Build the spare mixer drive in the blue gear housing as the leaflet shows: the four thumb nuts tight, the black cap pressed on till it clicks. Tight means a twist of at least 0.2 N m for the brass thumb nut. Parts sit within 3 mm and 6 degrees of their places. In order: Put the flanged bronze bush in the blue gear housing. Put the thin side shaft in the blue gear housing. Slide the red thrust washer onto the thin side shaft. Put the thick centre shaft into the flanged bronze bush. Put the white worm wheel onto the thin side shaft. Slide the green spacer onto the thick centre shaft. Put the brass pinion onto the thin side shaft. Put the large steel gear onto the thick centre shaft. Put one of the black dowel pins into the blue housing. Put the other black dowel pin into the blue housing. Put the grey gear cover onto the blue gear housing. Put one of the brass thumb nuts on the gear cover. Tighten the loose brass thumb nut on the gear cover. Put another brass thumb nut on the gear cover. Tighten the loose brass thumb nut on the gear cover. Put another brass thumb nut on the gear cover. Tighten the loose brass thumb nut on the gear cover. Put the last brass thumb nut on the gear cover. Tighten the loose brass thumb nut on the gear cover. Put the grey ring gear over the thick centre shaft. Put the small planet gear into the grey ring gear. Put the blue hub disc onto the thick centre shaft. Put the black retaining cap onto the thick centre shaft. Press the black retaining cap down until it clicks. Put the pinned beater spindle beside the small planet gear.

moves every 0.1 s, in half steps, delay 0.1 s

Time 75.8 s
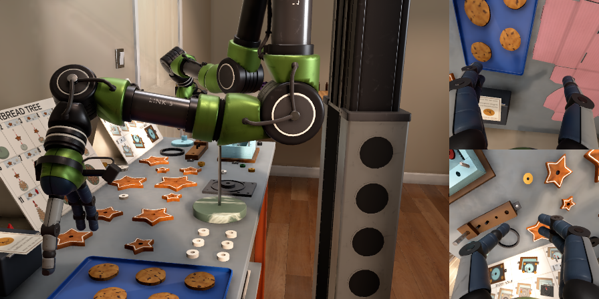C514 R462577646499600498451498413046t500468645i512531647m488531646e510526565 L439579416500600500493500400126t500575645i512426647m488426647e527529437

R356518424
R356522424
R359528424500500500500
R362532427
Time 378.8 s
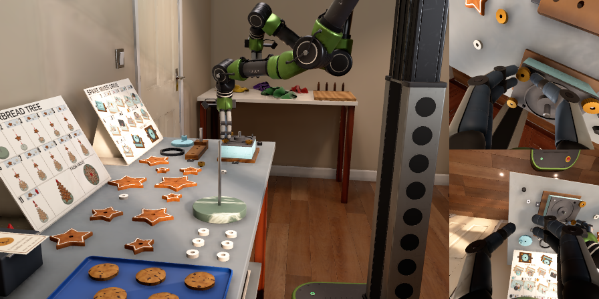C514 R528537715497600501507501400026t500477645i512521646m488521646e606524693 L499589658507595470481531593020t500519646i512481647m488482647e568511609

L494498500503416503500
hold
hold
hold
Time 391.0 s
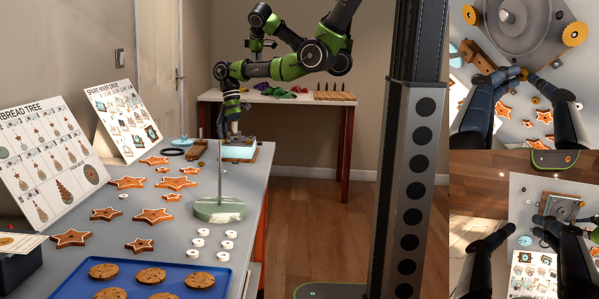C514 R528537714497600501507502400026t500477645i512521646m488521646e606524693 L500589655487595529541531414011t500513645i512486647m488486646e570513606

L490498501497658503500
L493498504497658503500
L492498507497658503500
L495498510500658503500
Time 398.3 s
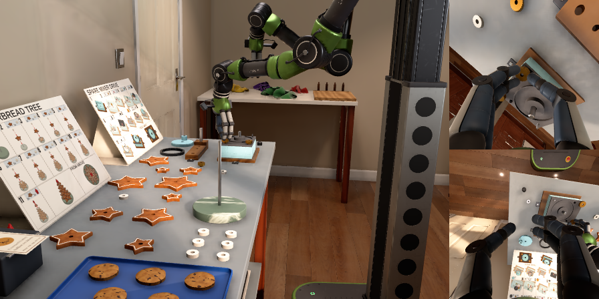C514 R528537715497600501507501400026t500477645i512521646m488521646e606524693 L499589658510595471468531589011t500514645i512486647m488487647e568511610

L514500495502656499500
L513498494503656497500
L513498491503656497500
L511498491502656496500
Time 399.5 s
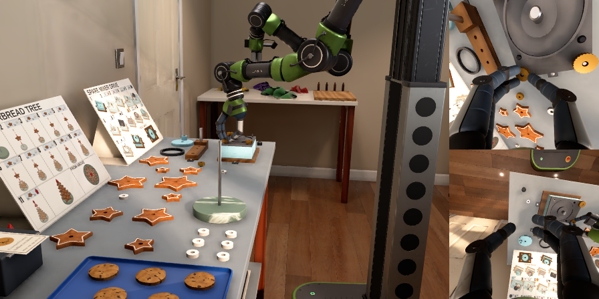C514 R528537714497600501507502400026t500477645i512521646m488521646e606524693 L501590655476595520573531440011t500514645i512486647m488486647e571514606

L492498497497658500500
L490498498496658501500
L492498499497658503500
L491498502497658503500
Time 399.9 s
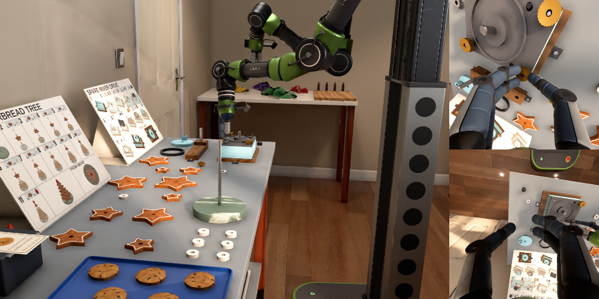C514 R528537714497600501507502400026t500477645i512521646m488521646e606524693 L499590655501595531501531405011t500514645i512486647m488487646e569513607

L494498505498658504500
L495498507500658503500
L497498508500658503500
L498498510500656503500
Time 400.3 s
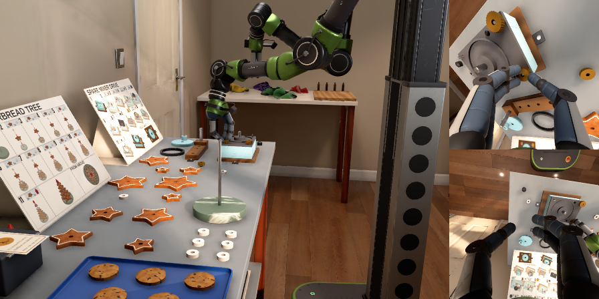C514 R528537715497600501507501400026t500477645i512521646m488521646e606524693 L498590656524595520427531439011t500515645i512487647m488487646e568512608

L501498510501656504500
L504498510503648503500
L504498507503608503500
L501498504503562503500
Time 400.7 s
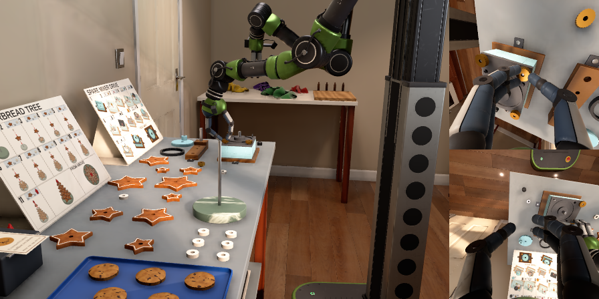C514 R528537715497600501507501400026t500477645i512521646m488521646e607524693 L498590657530595494406531516011t500515645i512487647m488488646e567511609

hold
Lt500492497i500509496m500505498
Li500507497
Lm500505498
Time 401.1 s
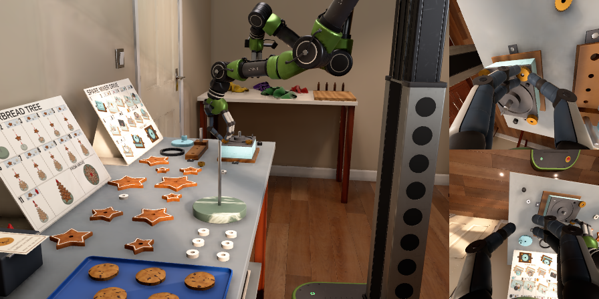C514 R528537715497600501507501400026t500477645i512521646m488521646e606524693 L498590657527595487414530540011t500515645i512486647m488487647e568511609

hold
hold
hold
L500498497500500500500
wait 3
Lt500494498m500505498
Lt500498499i500503498m500501499
Lt500503501i500498499m500497500
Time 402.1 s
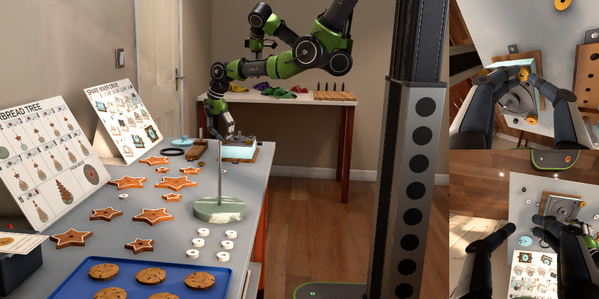C514 R528537715497600501507501400026t500477645i512521646m488521646e606524693 L498590658527595487414530540011t500514645i512485648m488486647e567511609

Lt500505501i500497499m500496500
Lt500505501m500496500
Lt500503500i500498500
Lm500499500
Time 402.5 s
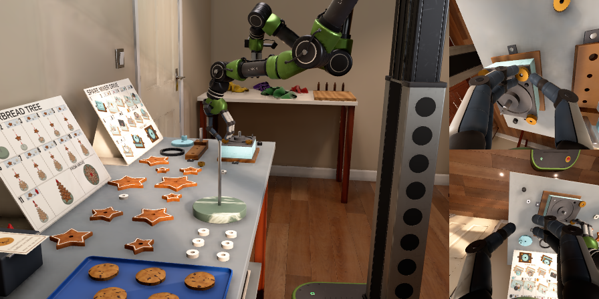C514 R528537715497600501507501400026t500477645i512521646m488521646e606524693 L498590657527595487414530540017t500517646i512483647m488483647e567511609

hold
L503498497500486500500
L502498496500460500500
L502498490500424500500
L502498487500388500500
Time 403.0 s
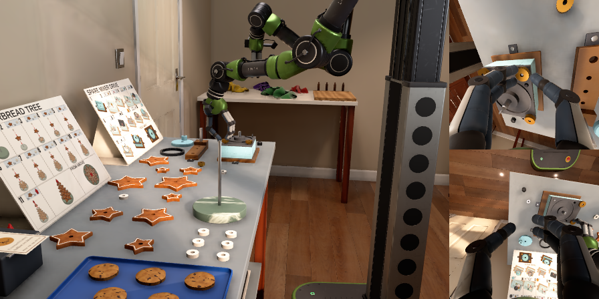C514 R528537715497600501507501400026t500477645i512521646m488521646e606524693 L498589657528595489411530534020t500519645i512482647m488482647e567511609

L502500485500364500500
L504500486498352501500
L505498488498348501500
L506498489498346501500
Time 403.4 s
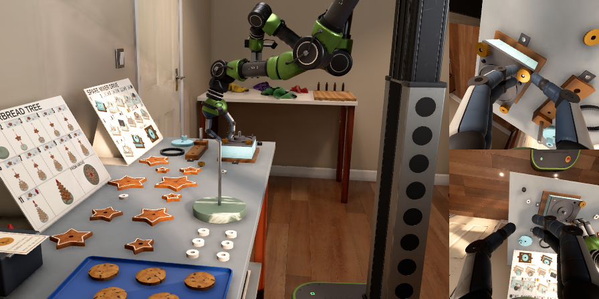C514 R528537715497600501507501400026t500477645i512521646m488521646e606524693 L498590656529595510409531471021t500519645i512482647m488482647e568512608

L509498489498344501500
L511498491498344501500
L512498495498344501500
L513500497499346498500
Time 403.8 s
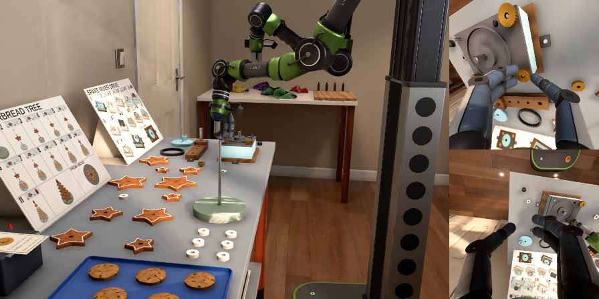C514 R528537715497600501507501400026t500477645i512521646m488521646e606524693 L499589655511595529464531412021t500519645i512482647m488482647e570513607

L514500498499346498500
L513500499499346498500
L511498504499344498500
L510498505499344498500
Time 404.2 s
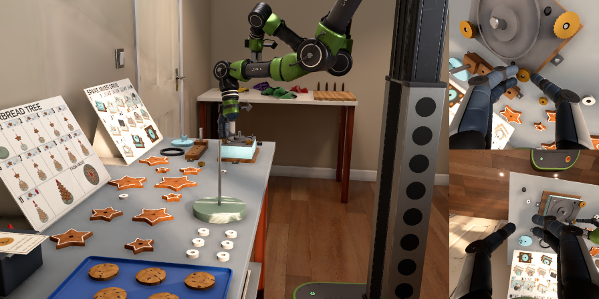C514 R528537715497600501507501400026t500477645i512521646m488521646e606524693 L501590655486595527544531415021t500519645i512482647m488482647e571513607

L509498508499344498500
L507498508500346497500
L505498509502346499500
L504498507502344499500
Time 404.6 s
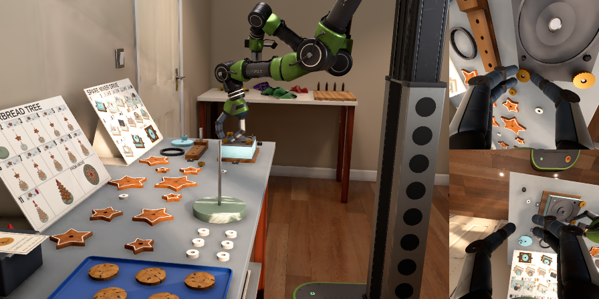C514 R528537715497600501507501400026t500477645i512521646m488521646e606524693 L501589657470595506593531479021t500519645i512482647m488482647e571513608

L502498509502344499500
L499498508502344499500
L499498508502370499500
L500498506502416499500
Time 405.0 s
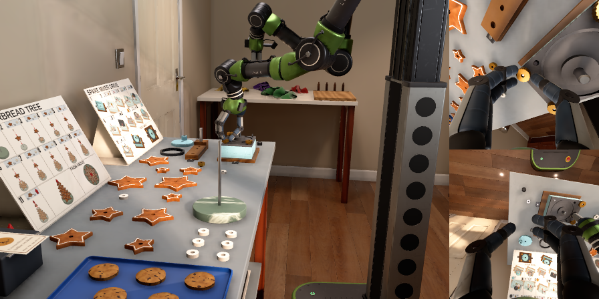C514 R528537715497600501507501400026t500477645i512521646m488521646e606524693 L501589657474595484582531549021t500519645i512482647m488482647e570512608

hold
hold
hold
hold
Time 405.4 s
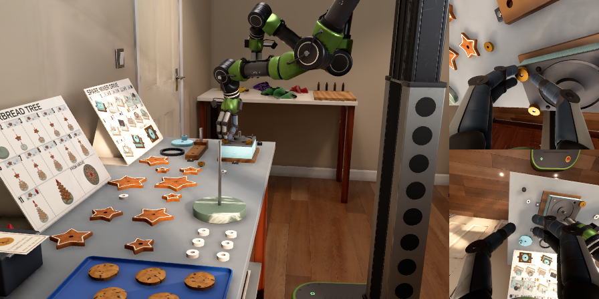C514 R528537715497600501507501400026t500477645i512521646m488521646e606524693 L501589658485595474551530581021t500519645i512482647m488482647e569512609

Lt500496500i500504500m500504500
Lt500495500i500505500m500505500
Lt500495500i500505500m500505500
Lt500495500i500502500m500505500
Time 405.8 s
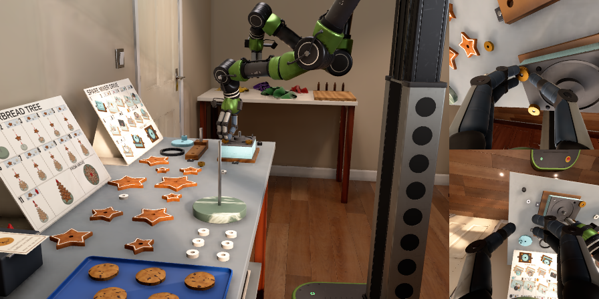C514 R528537715497600501507501400026t500477645i512521646m488521646e606524693 L501589658484595474551530581014t500516645i512485647m488485647e569512609

Lt500499500m500501500
Lt500490495i500509496m500509496
Lt500480490i500517493m500517493
Lt500474485i500523489m500523489
L503500497501504502500
L503500497500520500500t500480489
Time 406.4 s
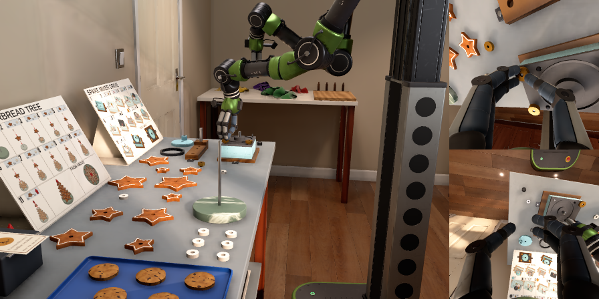C514 R528537715497600501507501400026t500477645i512521646m488521646e606524693 L501589658484595474551530581006t500508642i512485647m488485648e569512609

L505500496500540500500
L506500492500570500500
L508500491500594500500
L506500489500608500500
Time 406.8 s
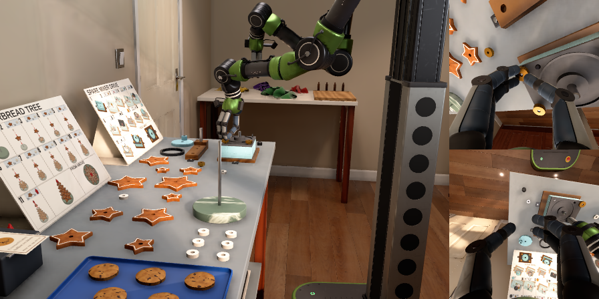C514 R528537715497600501507501400026t500477645i512521646m488521646e606524693 L501589658480595478565530570006t500508642i512485647m488485648e570512609

L505500488500616500500
L502500487500618500500
L502500487500618500500
L499500487500618500500
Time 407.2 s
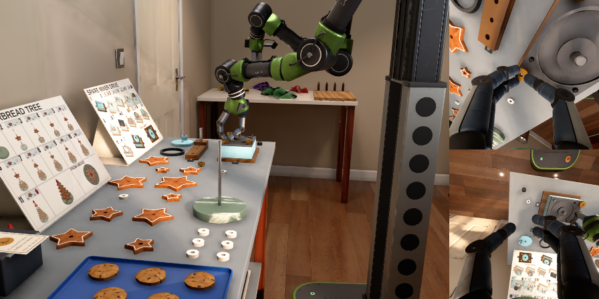C514 R528537715497600501507501400026t500477645i512521646m488521646e606524693 L502589657471595494593530519006t500508642i512485647m488485648e571513608

L498500489500618500500
L496500490498620501500
L495500491498620501500
L493500492498620501500
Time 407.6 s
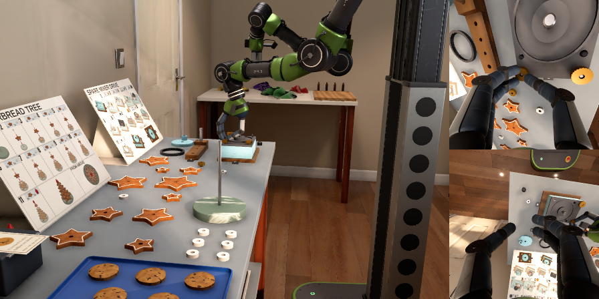C514 R528537715497600501507501400026t500477645i512521646m488521646e606524693 L502589655473595514586530458006t500508642i512485647m488485648e571513607

L492500494498618501500
L492500494498618501500
L492500497498614501500
L495500497498584501500
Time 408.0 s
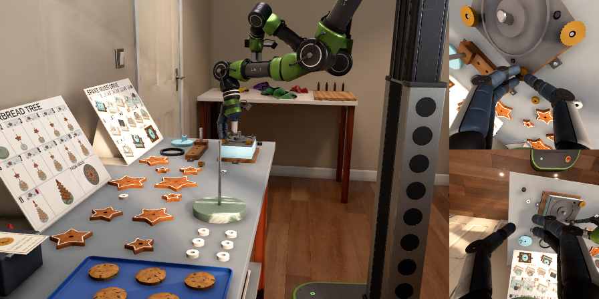C514 R528537714497600501507502400026t500477645i512521646m488521646e606524693 L501589655487595527542530414006t500508642i512485647m488485648e570513607

hold
hold
L503500500
hold
